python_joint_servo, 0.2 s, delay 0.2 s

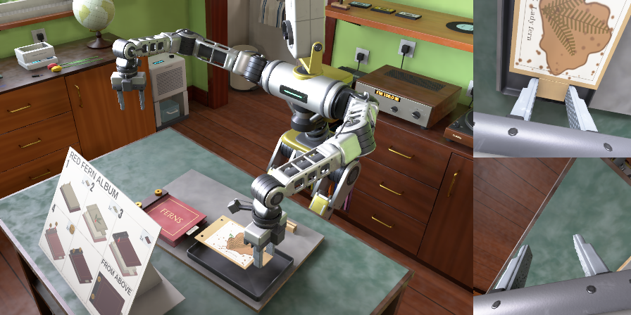R joints 122 63 -112 76 -78 99 144, 466 -441 1011, 0 0 -100, -73 68 0, 60. L joints 106 30 -123 47 -63 82 -73, 594 318 916, 0 0 -100, -99 -10 0, 39. Torso joints 340. Base. Camera 1174 801 1718, -59 -59 -56, -71 70 1
right.servo_j([2.127, 1.097, -1.960, 1.331, -1.361, 1.734, 2.519])
right.gripper.move(0.060)
left.servo_j([1.848, 0.518, -2.151, 0.815, -1.092, 1.433, -1.276])
left.gripper.move(0.039)
torso.move(0.340)
base.move(0.000, 0.000, 0.000)

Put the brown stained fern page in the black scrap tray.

right.servo_j([2.127, 1.098, -1.960, 1.334, -1.362, 1.735, 2.520])
left.servo_j([1.845, 0.534, -2.152, 0.834, -1.097, 1.421, -1.275])
left.gripper.move(0.030)
